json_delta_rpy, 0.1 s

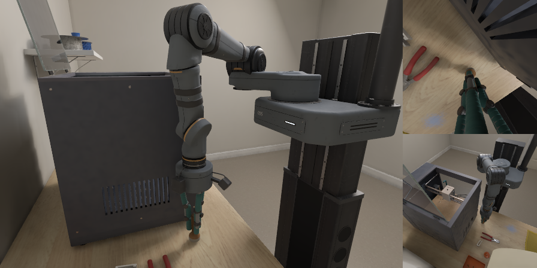R 387 19 52, 0 0 -100, 0 -100 0, 17. Camera 565 557 505, -33 -90 -29, -94 35 0

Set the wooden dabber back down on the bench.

{"arm": {"position": {"x": -0.1, "y": 0.1, "z": -0.9}, "grip": 0.00}}
